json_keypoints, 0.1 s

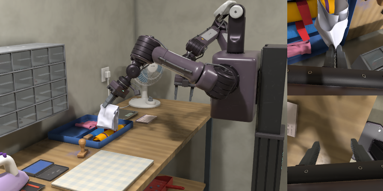R 338 -191 970, 13 -9 -99, -95 -31 -10, 67. L 613 143 987, 55 34 -76, 6 89 44, 3. Base. Camera -156 1450 1405, 39 -89 -24, -92 -40 -1
{"right": {"points": [322.1, -180.6, 1088.2, 379.2, -178.1, 974.1, 297.1, -204.8, 965.5]}, "left": {"points": [548.0, 101.4, 1078.5, 614.1, 152.8, 991.8, 612.8, 132.4, 981.6]}, "base": [0.0, 0.0, 0.000]}

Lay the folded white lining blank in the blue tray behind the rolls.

{"right": {"points": [322.2, -180.6, 1088.2, 379.2, -178.0, 974.1, 297.2, -204.7, 965.5]}, "left": {"points": [580.0, 91.3, 1074.2, 648.2, 152.3, 995.7, 647.2, 132.4, 982.9]}, "base": [-0.2, 0.0, 0.000]}
